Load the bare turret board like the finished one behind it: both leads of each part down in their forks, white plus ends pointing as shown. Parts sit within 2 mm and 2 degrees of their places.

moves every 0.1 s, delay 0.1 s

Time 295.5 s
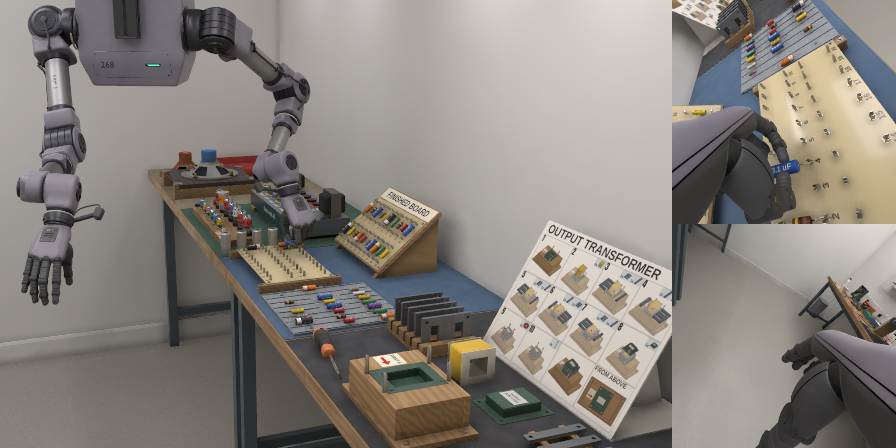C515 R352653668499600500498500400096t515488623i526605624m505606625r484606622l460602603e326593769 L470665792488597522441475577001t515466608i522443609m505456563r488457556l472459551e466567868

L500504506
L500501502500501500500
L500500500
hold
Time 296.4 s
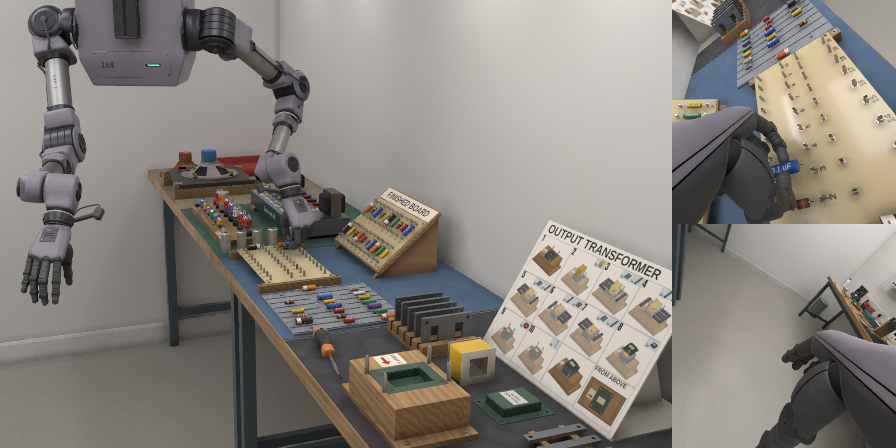C515 R352653668499600500498500400096t515488623i526605624m505606625r484606622l460602603e326593770 L470667795486597521442475577001t515466608i522443609m505456563r488457556l472459551e466565870

L499505503497498501500
L499504501
L500504500
L500505500
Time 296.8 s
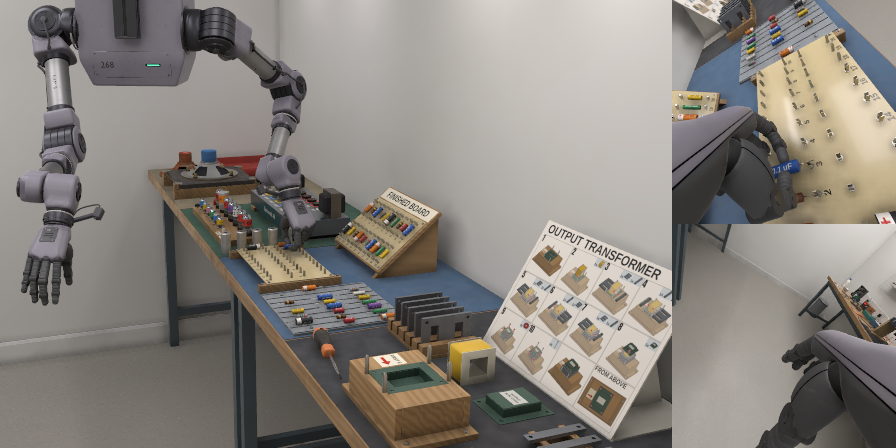C515 R352653668499600500498500400096t515488623i526605624m505606625r484606622l460602603e326593770 L469669797484597516440477576001t516466608i522443609m505455563r488457556l472459551e464565872

L500505500
L500504500
L500504500
L500503500
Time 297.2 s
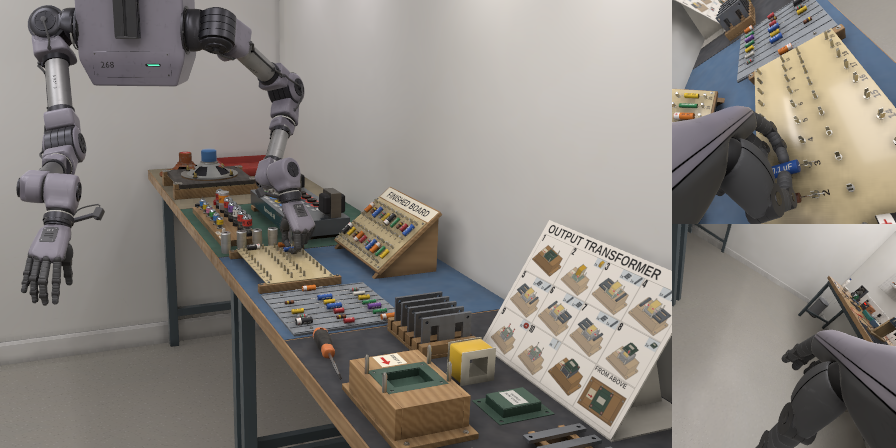C515 R352653668499600500498500400096t515488623i526605624m505606625r484606622l460602603e326593770 L469671797484597516440477576001t515466608i522443609m505455563r488457556l472460551e462567872

hold
hold
L500501500t501497499i500503499
Lt500499500i500501500
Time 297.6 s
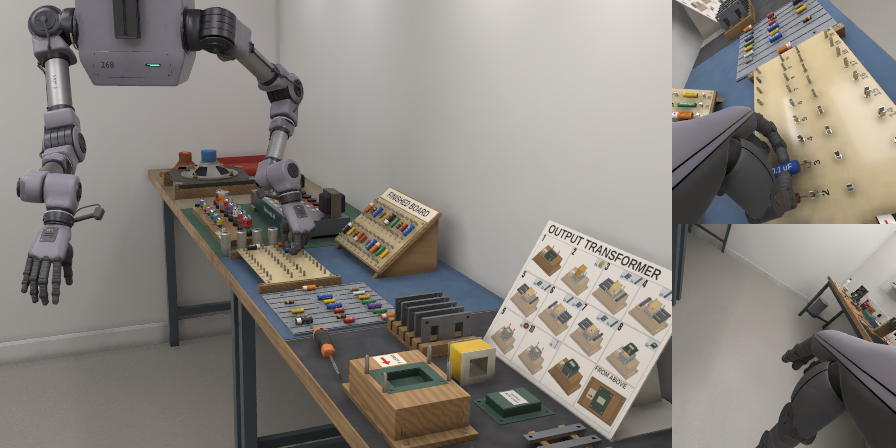C515 R352653668499600500498500400096t515488623i526605624m505606625r484606622l460602603e326593770 L469671797484597516440477576001t515466608i522444609m505455563r488457556l472459551e461567872

Lt500501500i500499500
hold
Lt500501500i500498500
Lt500501500i500498500
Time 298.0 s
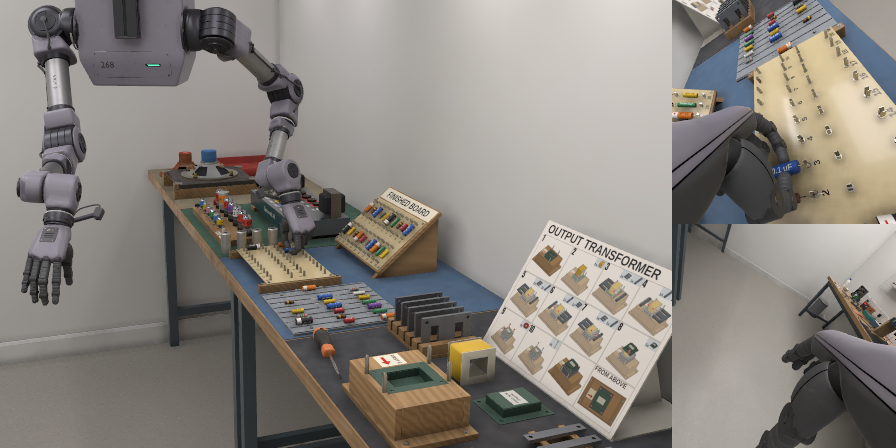C515 R352653668499600500498500400096t515488623i526605624m505606625r484606622l460602603e326593770 L469671797484597516440477576003t515467608i522443609m505455563r488457556l472459551e461567872

Lt500503500i500496501
Li500495501
hold
Lt501500500i500495501
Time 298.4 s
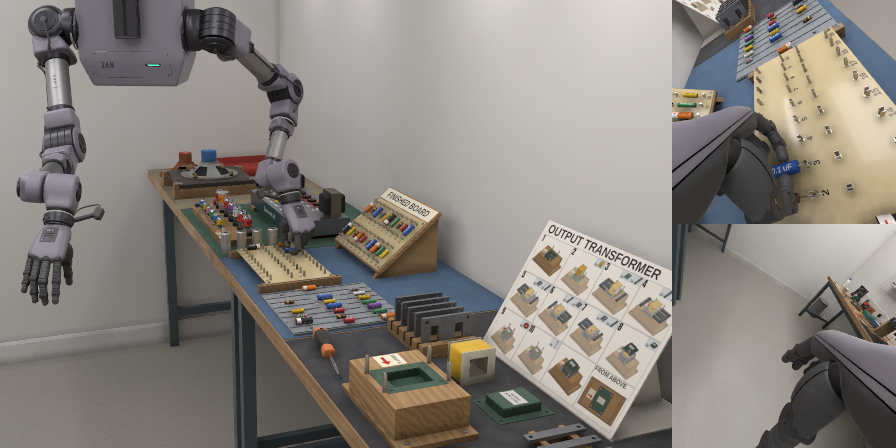C515 R352653668499600500498500400096t515488623i526605624m505606625r484606622l460602603e326593770 L469671797484597516440477577007t515470608i522441608m505455563r488457556l472459551e461568872

L500499500t500499500
L500496500t500499500
L500490500i500498501
L500484500i500501500m500501504r500501504l500501503
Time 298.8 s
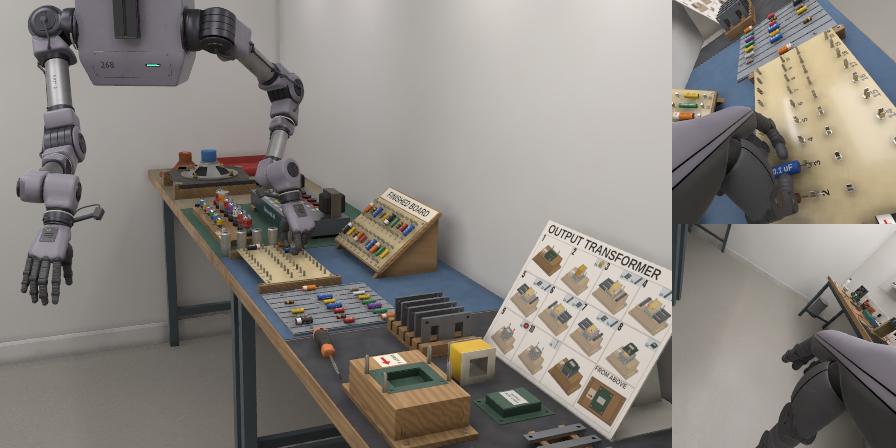C515 R351653668499600500498500400096t515488623i526605624m505606625r484606622l460602603e326593770 L469670797484597516440477576008t515469608i522437609m505455563r488457556l472459551e462567872

L504482495m500500506r500502506l501503505
L511486486500498499500i500501500m500500506r500503507l501502506
L517491476499496498500m500500506r500501505l500501505
L522496469499495498500m500501505r500500504l500500504
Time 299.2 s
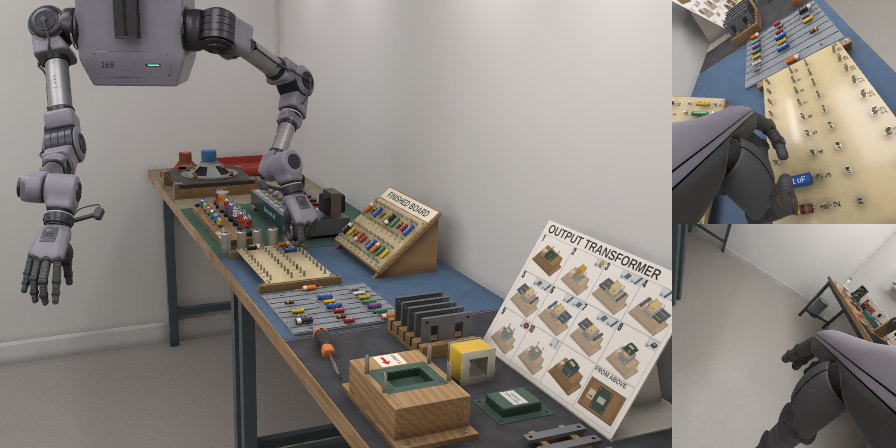C515 R352653668499600500498500400096t515488623i526605624m505606625r484606622l460602603e326593770 L472664793484598516438478575007t515469608i522438609m505455569r489460562l473462556e469562870

L526499463499494497500m500501504
L529500460499493496500r500500502
L529500458499491496500
L530500458498489495500
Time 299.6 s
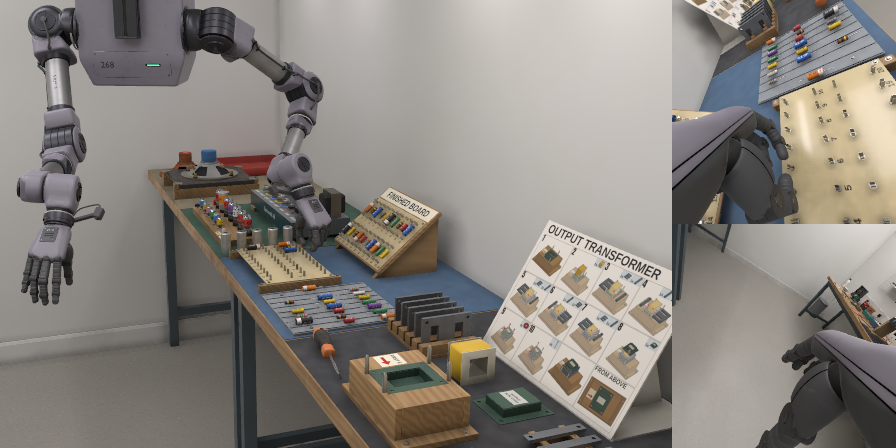C515 R352653668499600500498500400096t515488623i526605624m505606625r484606622l460602603e326593770 L483664778487598513431482570007t515469608i522438609m505457574r489460566l473462559e476566860

L530500458498488494500
L528500459497486494500
L527500461497485494500
L526500463496484493500
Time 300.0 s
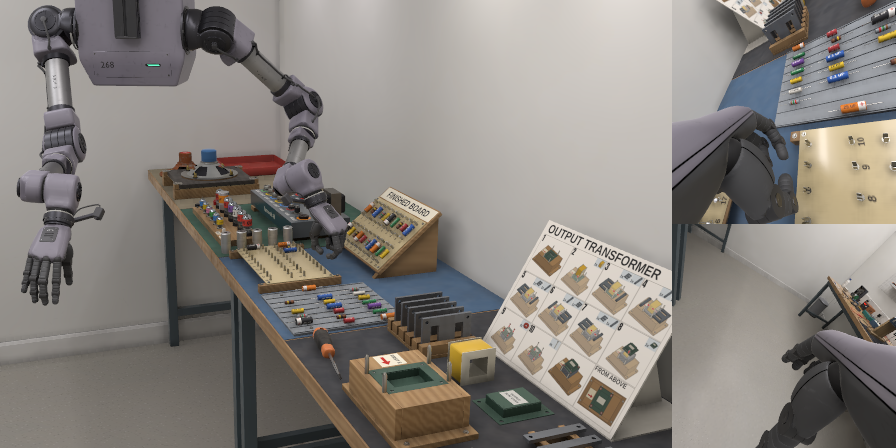C515 R352653668499600500498500400096t515488623i526605624m505606625r484606622l460602603e326593770 L496664761492599508418489556007t515469608i522438609m505457574r489460566l473462559e477576848

L524500466496484493500
L522501468496484494500
L521502470496486495500
L517504475496489496500
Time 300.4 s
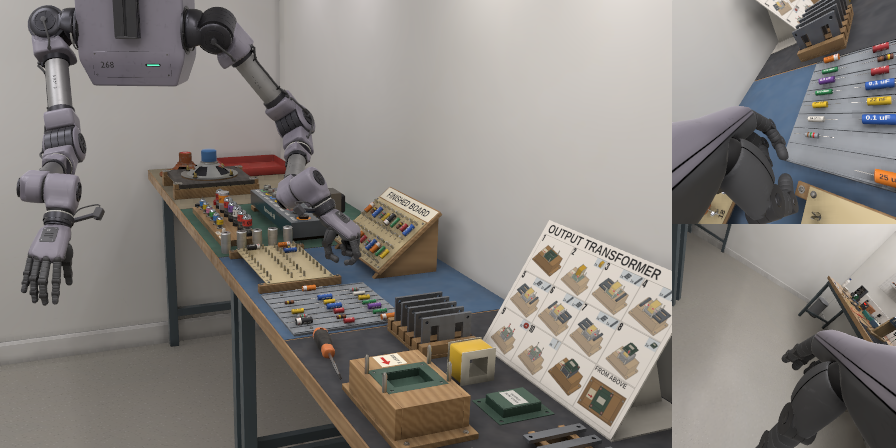C515 R352653668499600500498500400096t515488623i526605624m505606625r484606622l460602603e326593770 L505664748498600502408497539007t515469608i522438609m505457574r489460566l473462559e471587834

L514506480497491496500
L510508486498494497500
L506507491499496498500
hold
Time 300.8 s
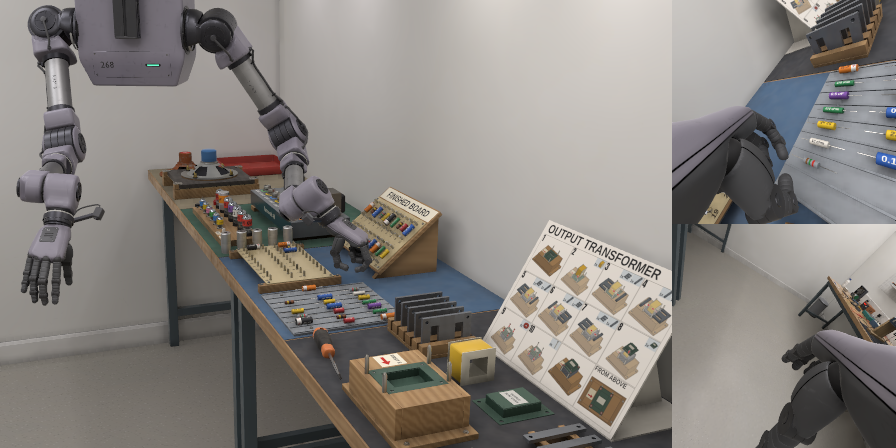C515 R351653668499600500498500400096t515488623i526605624m505606625r484606622l460602603e326593770 L512666739503600498403503526007t515469608i522438609m505457574r489460566l473462559e467593823

hold
hold
hold
L501502497t500502500i500498500
L502505494500501500500
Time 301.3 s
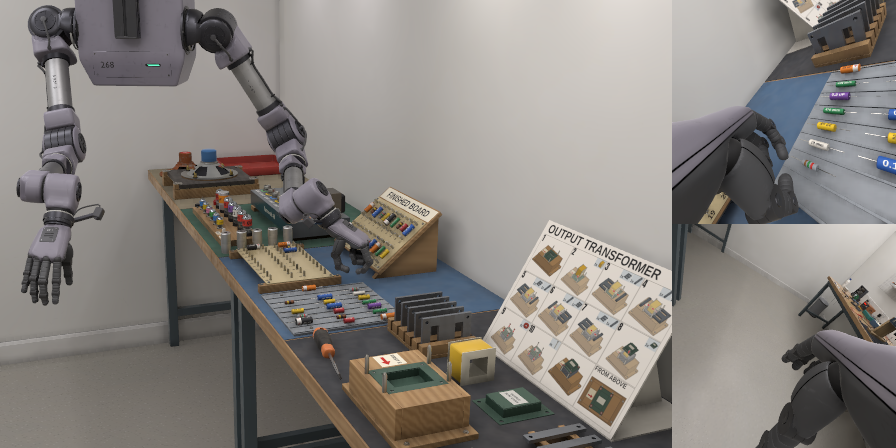C515 R352653668499600500498500400096t515488623i526605624m505606625r484606622l460602603e326593770 L512667739504600498403504525007t515469608i522438609m505457574r489460566l473462559e466594822

L502508491
L502511489
L502512489
L502512492500501500500
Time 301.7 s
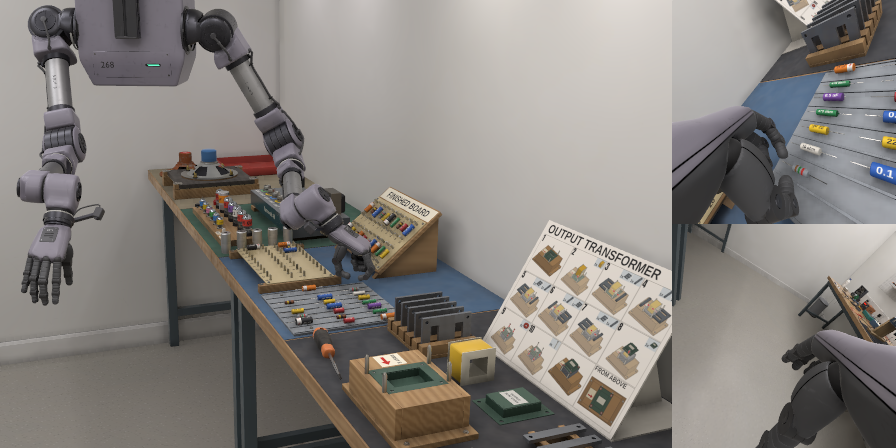C515 R352653668499600500498500400096t515488623i526605624m505606625r484606622l460602603e326593770 L513670735504600498403504526010t515471608i522436609m505457574r489460566l473462559e463596817

L501512496
L500511500
L499508500
L500505500
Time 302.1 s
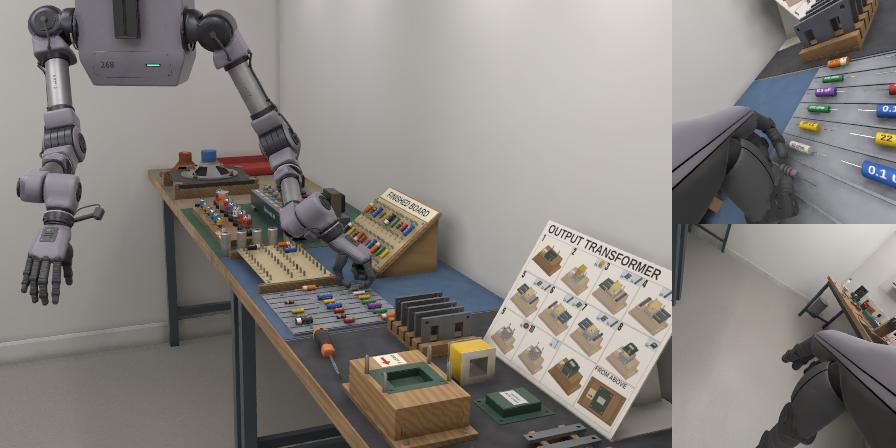C515 R352653668499600500498500400096t515488623i526605624m505606625r484606622l460602603e326593770 L514675733503600498404504526010t515471608i522436609m505457574r489460566l473462559e461597813

L500503500
hold
hold
Lt500496500i499503500
Lt500494500i499505500
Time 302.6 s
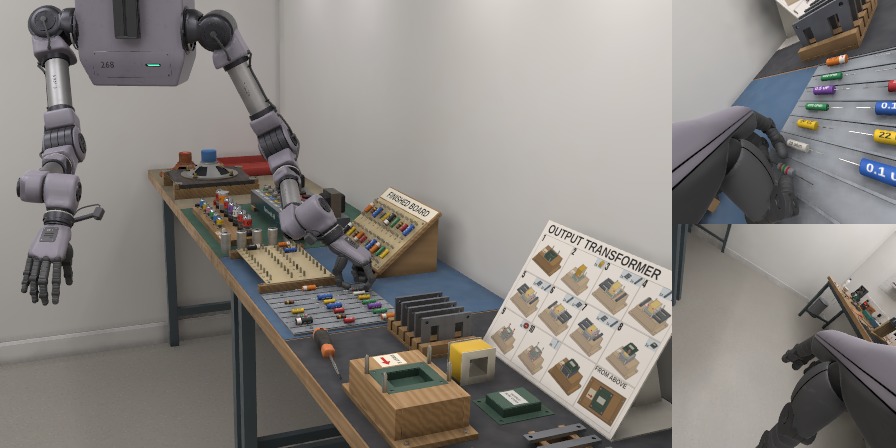C515 R352653668499600500498500400096t515488623i526605624m505606625r484606622l460602603e326593770 L514676733504600498404504526009t515471608i522436609m505457574r489460566l473462559e460598812

hold
Li499505500
Li499505500
Lt500499500i499505500
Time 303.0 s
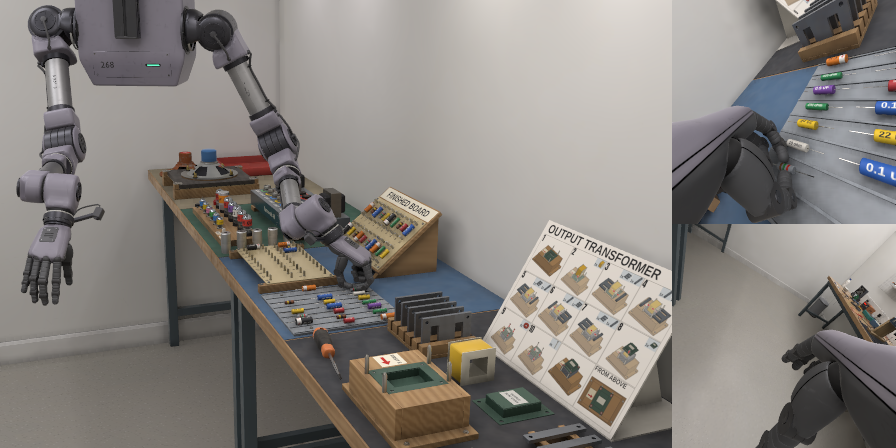C515 R352653668499600500498500400096t515488623i526605624m505606625r484606622l460602603e326593770 L513676733504600498404504526001t515465608i522442610m505457574r489460566l473462559e460598812

Lt500497500i499505500
Lt500496500i499505500
Lt500500499i500501499
Lt501497498i500503497m500500499r500500499l500500499
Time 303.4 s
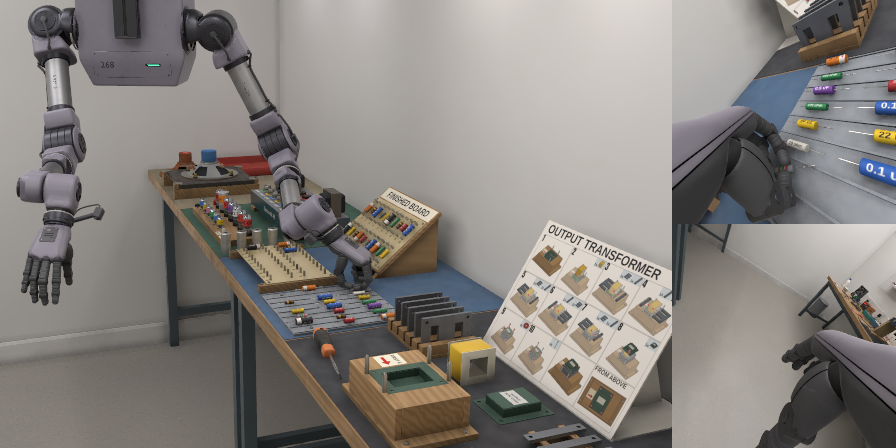C515 R352653668499600500498500400096t515488623i526605624m505606625r484606622l460602603e326593770 L514676733504600498404504526000t515464609i521446611m505457574r489460566l473462559e460598812

Lt502495496i500505495m500500497r500500497l500500497
Lt501494497
L500498500t501493498i500506497m500500497r500500497
L500495500m500500497r500500497l500500498
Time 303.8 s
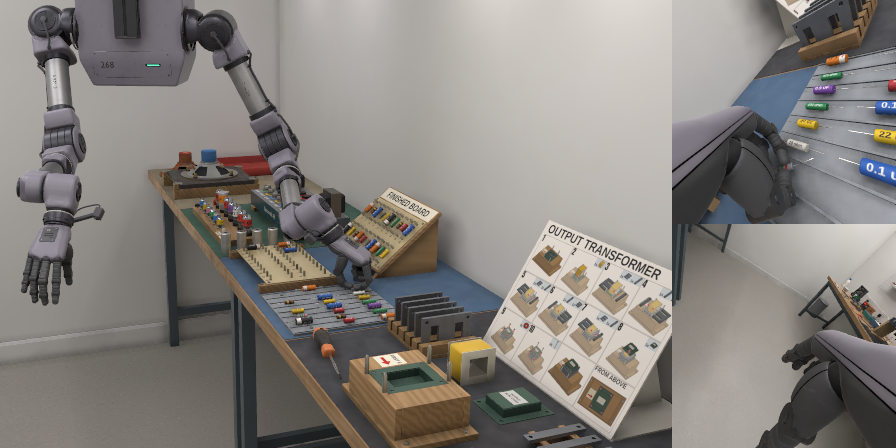C515 R352653668499600500498500400096t515488623i526605624m505606625r484606622l460602603e326593770 L513676733504600498404504526000t516464608i521446609m505456571r489460563l473462557e460598812

L501491500t501494498m500500497l500500498
L501486500i500507496m500500497r500500497l500500498
L500481501m500500497l500499498
L497478504500501501500m500500497r500499497l500499498
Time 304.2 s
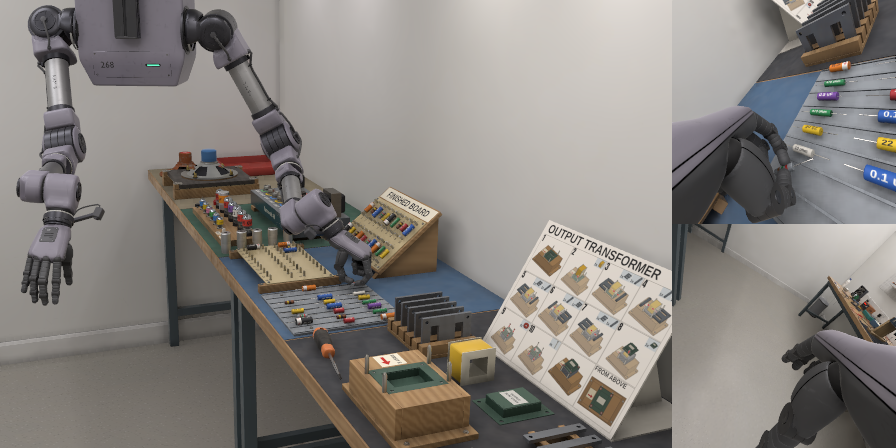C515 R352653668499600500498500400096t515488623i526605624m505606625r484606622l460602603e326593770 L514672733504600498404504526000t515463608i521446610m505456567r489460560l473462554e462597814

L492480511501504501500
L486486520503508502500m500499497r500499498l500499498
L480493528504511503500
L477498533505512503500r500499499
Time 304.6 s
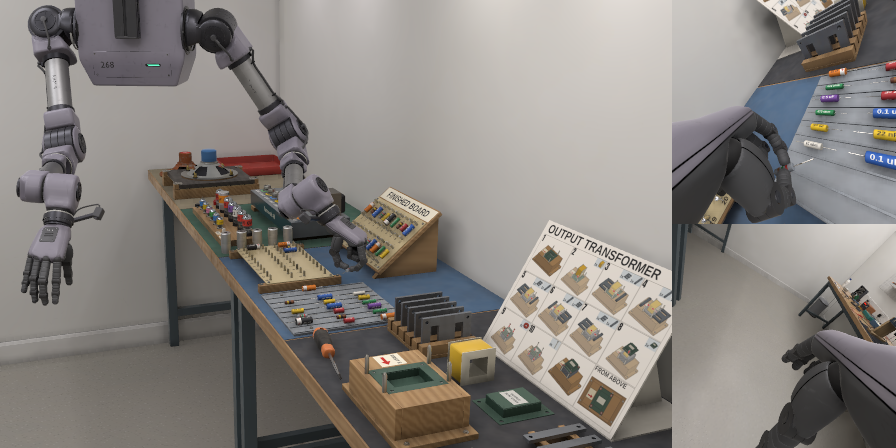C515 R352653668499600500498500400096t515488623i526605624m505606625r484606622l460602603e326593769 L509664739502600500406502534000t515463608i521446610m505456564r488459557l472461552e467593823

L474500537505514504500
L471500540505515505500
L470500542506515505500
L469500543506516506500
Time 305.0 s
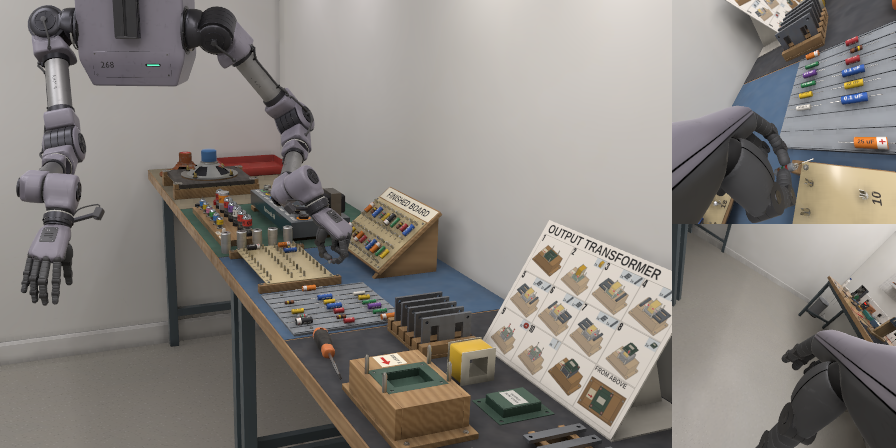C515 R352653668499600500498500400096t515488623i526605624m505606625r484606622l460602603e326593769 L498664755497600507414494551000t515463608i521446610m505455563r488458556l472460551e471586839

L469501544505517506500
L470501543504516507500
L470501541504515507500
L473500537504514506500
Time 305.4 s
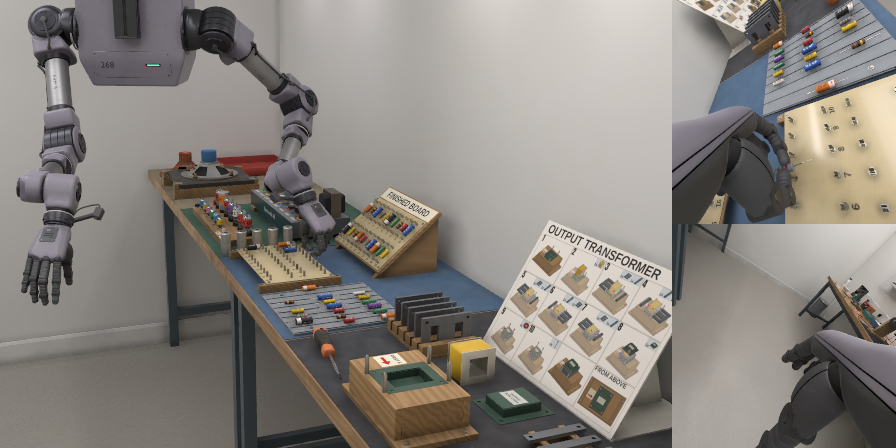C515 R352653668499600500498500400096t515488623i526605624m505606625r484606622l460602603e326593769 L485664773492598515429483569000t515463608i521446610m505455563r488458556l472460551e473575854

L477501532504512505500
L481503527503510505500
L486505519502507504500
L491506513501505503500
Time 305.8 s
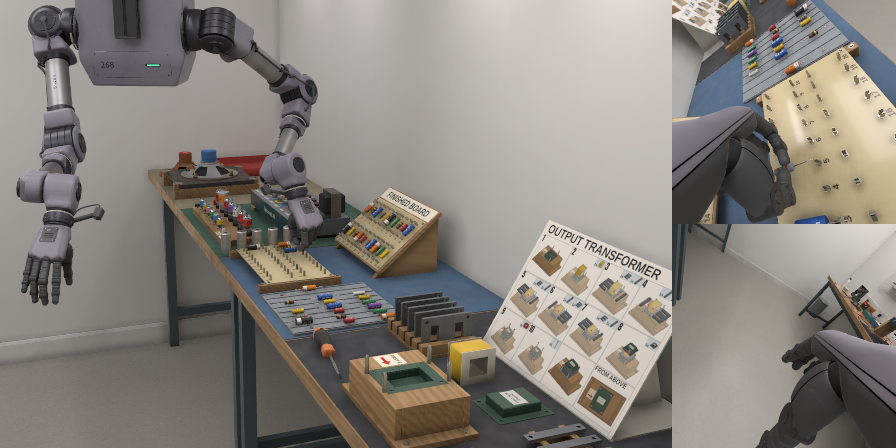C515 R352653668499600500498500400096t515488623i526605624m505606625r484606622l460602603e326593769 L475665785488597521443476578000t515463608i521446610m505455563r488458556l472460551e472568863

L495505508501503502500
hold
hold
hold
hold
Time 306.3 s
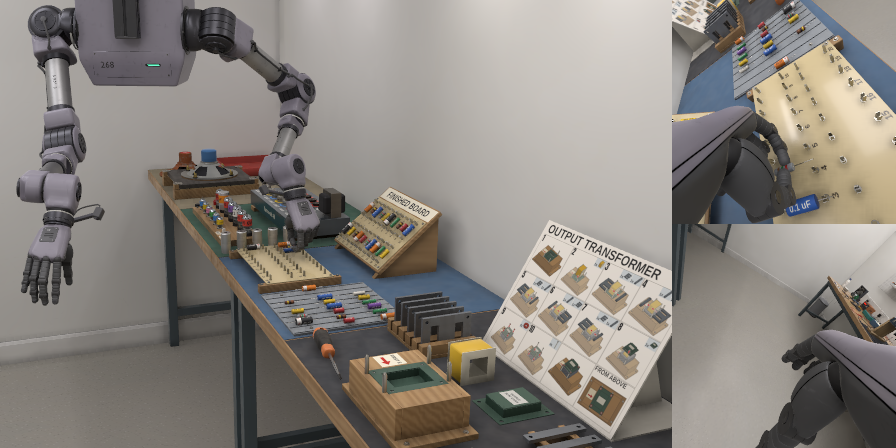C515 R352653668499600500498500400096t515488623i526605624m505606625r484606622l460602603e326593770 L473666788487596523446474580000t515463608i521446610m505455563r488458556l472460551e471567865

L498503503
L496506507
L496506506
L498504502
L501504500
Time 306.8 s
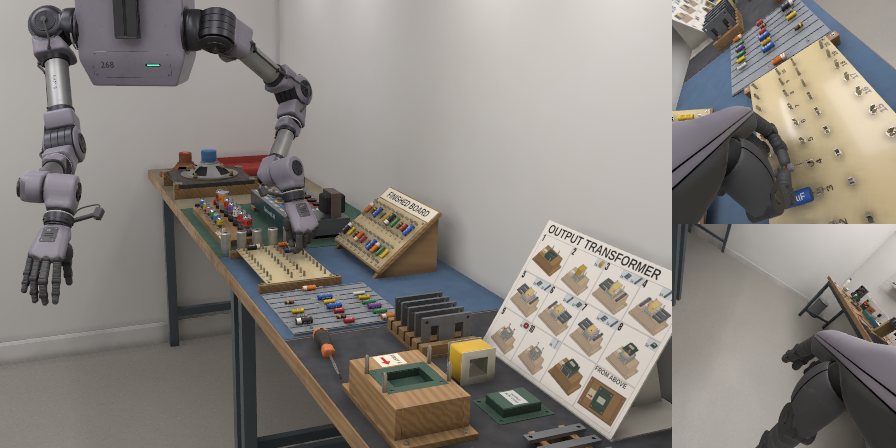C515 R351653668499600500498500400096t515488623i526605624m505606625r484606622l460602603e326593770 L472668790487596523446474580000t515463608i521446610m505455563r488458556l472460551e468568866

L500505500
L500505501
L500505500
L500504500
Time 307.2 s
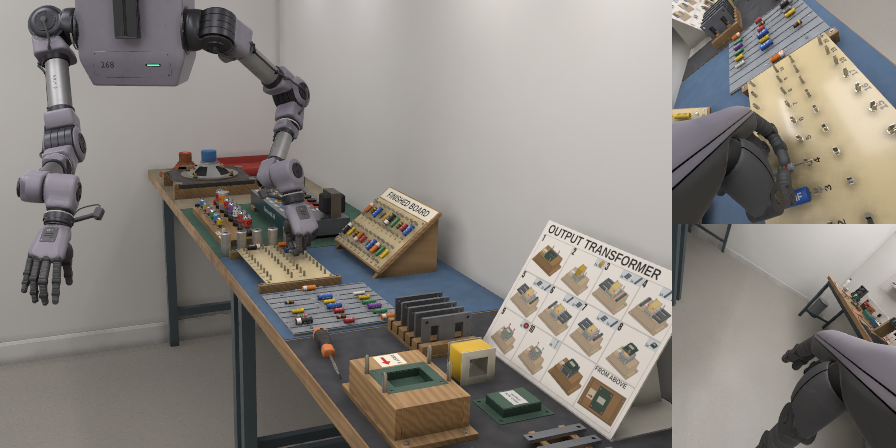C515 R352653668499600500498500400096t515488623i526605624m505606625r484606622l460602603e326593770 L472670790487596523446474580000t515463608i521446610m505455563r488458556l472460551e466570866

L500503500
L500502500
hold
hold
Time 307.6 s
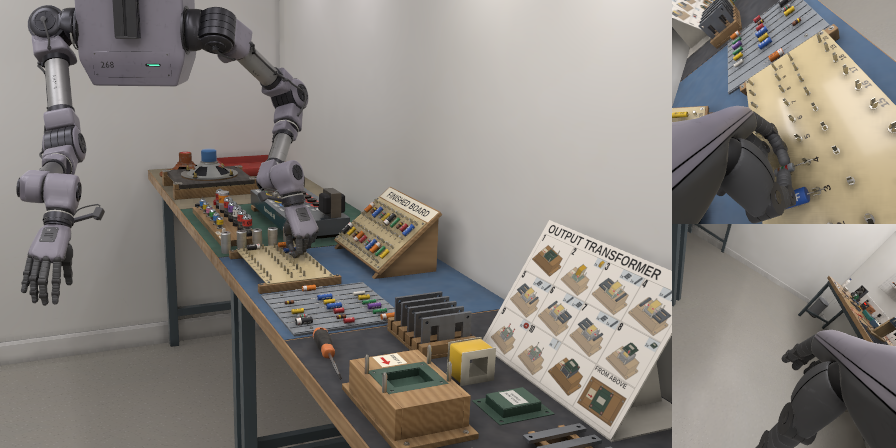C515 R352653668499600500498500400096t515488623i526605624m505606625r484606622l460602603e326593770 L472671790487596523446474580000t515464608i521447610m505455563r488458556l472460551e465571866

Lt501495498i500505497r500499499
Lt500498499i500502499r500499500
Lt500501500i500499500r500501500
Lr500501501
Lt500501500i500498500
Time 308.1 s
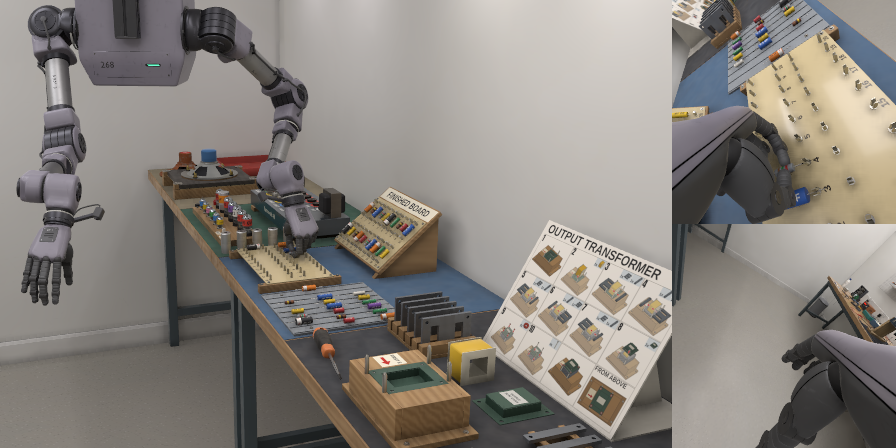C515 R352653668499600500498500400096t515488623i526605624m505606625r484606622l460602603e326593770 L472671790487597523446474580000t515464608i521447610m505455563r488457556l472460551e465571866

Lt500501500i500498500
Lt500503500i500496501
Lt500504500i500494501
Lt500503500i500494501
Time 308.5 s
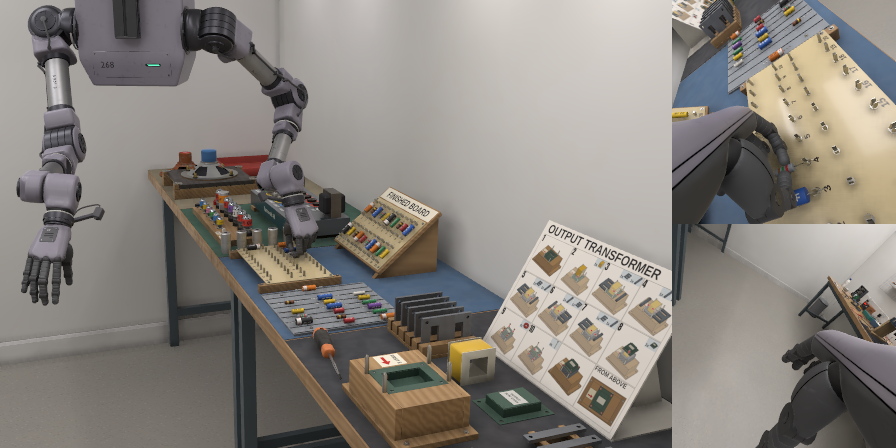C515 R352653668499600500498500400096t515488623i526605624m505606625r484606622l460602603e326593770 L472671790487597523446474580001t515466608i522446609m505455563r488458557l472460551e465571866

Lt500501500i500494501
Lt500499500i500494502
hold
L500500500
L500497500t500499500
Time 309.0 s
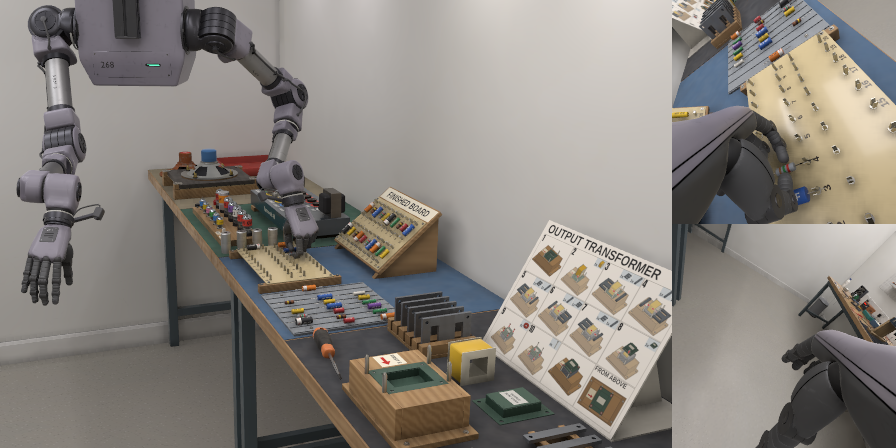C515 R352653668499600500498500400096t515488623i526605624m505606625r484606622l460602603e326593770 L472671790487597522446474580004t515468608i522442609m505455563r488458557l472460551e465571866

L500493499
L500486499m500500502r500500501l500501501
L502481497500499500500i500501499m500501506r500501505l500501504
L509484489499496499500i500502499r500501505l500501505
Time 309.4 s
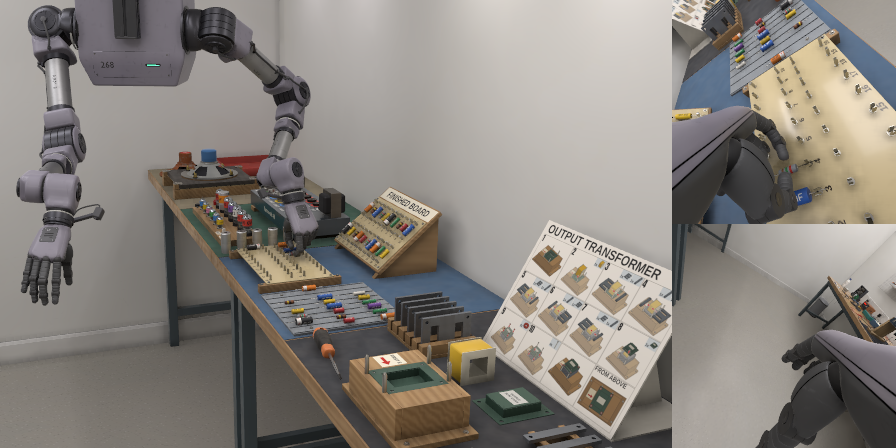C515 R351653668499600500498500400096t515488623i526605624m505606625r484606622l460602603e326593769 L472668790487597523446474580005t515467608i522438611m505455563r488458557l472461551e468568866

L515490478498493498500m500500506r500501506l500501505
L521496468498491497500m500500506r500501505l500501504
L524499463498489496500l500501503
L527500460498487495500
